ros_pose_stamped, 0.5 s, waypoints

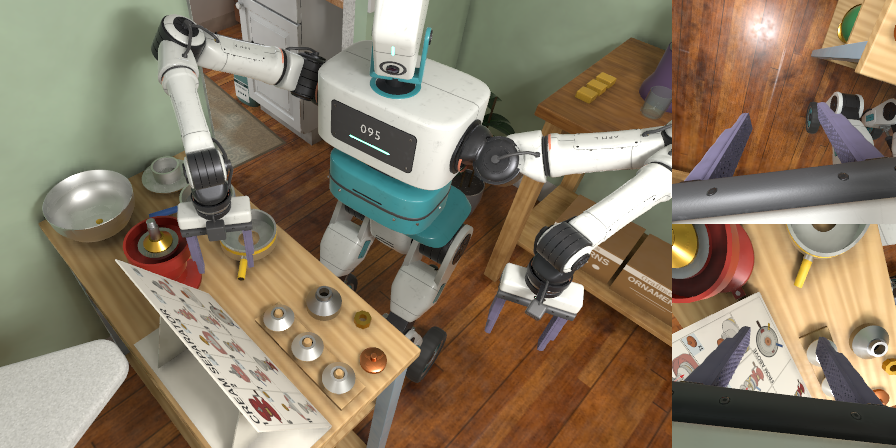R 467 -125 166, 0 -1 -100, -74 68 0, 88. L 240 420 148, 0 0 -100, 26 -96 0, 88. Base. Camera 855 424 1001, -55 -39 -74, -60 80 3
right_pose: {position: {x: 0.4675, y: -0.1248, z: 0.1663}, orientation: {x: 0.401, y: -0.916, z: 0.002, w: 0.002}}
right_gripper: {position: 0.0880}
left_pose: {position: {x: 0.2401, y: 0.4195, z: 0.1480}, orientation: {x: -0.991, y: -0.133, z: -0.001, w: 0.002}}
left_gripper: {position: 0.0880}
base: {forward: 0.0000, left: 0.0000, turn_left: 0.000}

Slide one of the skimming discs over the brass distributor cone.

right_pose: {position: {x: 0.4412, y: -0.0135, z: 0.0762}, orientation: {x: 0.305, y: -0.952, z: 0.000, w: 0.001}}
left_pose: {position: {x: 0.2399, y: 0.4196, z: 0.1475}, orientation: {x: -0.991, y: -0.133, z: -0.001, w: 0.001}}
base: {forward: 0.0000, left: -0.0001, turn_left: 0.000}
